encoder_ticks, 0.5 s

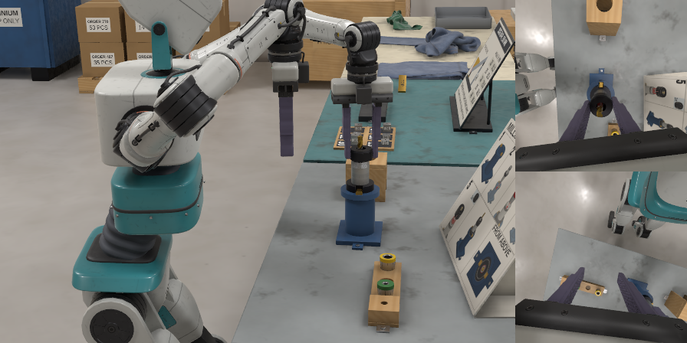R joints 140 56 -100 108 127 -111 56, 340 -269 299, 0 0 -100, 0 100 0, 76. L joints 122 -7 -115 53 -47 89 145, 505 -47 202, 0 0 -100, 100 3 0, 49. Torso joints 332. Base. Camera 337 -1846 805, -3 94 -34, 100 2 -3
3642,2690,908,3277,3494,783,2687,76,3442,1963,736,2653,1513,3059,3692,49,332,0,0,2048

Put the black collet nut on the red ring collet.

3642,2689,908,3276,3493,783,2686,76,3410,1975,779,2661,1459,3068,3386,39,332,0,0,2048
